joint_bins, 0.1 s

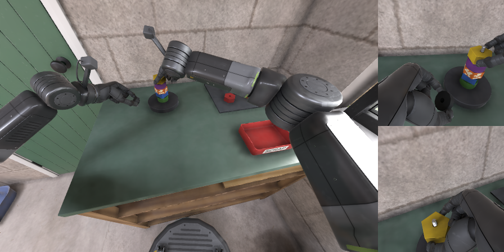R joints 106 4 -85 71 -130 61 -65, 667 145 138, 27 64 -72, 92 -38 0, 33, tips 15 13 124, 15 78 125, 6 44 74, -10 40 66, -21 39 60. L joints 68 65 -44 114 65 -60 79, 563 238 97, 22 -63 -74, -94 -33 0, 18, tips 16 -24 124, 16 -69 125, 6 -45 63, -10 -43 56, -22 -42 51. Torso joints 184. Base. Head 2 39. Camera 160 5 404, 66 2 -75, 3 -100 0

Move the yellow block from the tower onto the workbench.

128 128 128 128 128 128 128 70 128 131 128 128 128 128 128 128 128 128 128 128 128 128 128 128 128 128 128 128 128 128 8 128 128 128 128 128 128 128 128 128 128 128 128 128 128 128 128 128 128 128 128 128
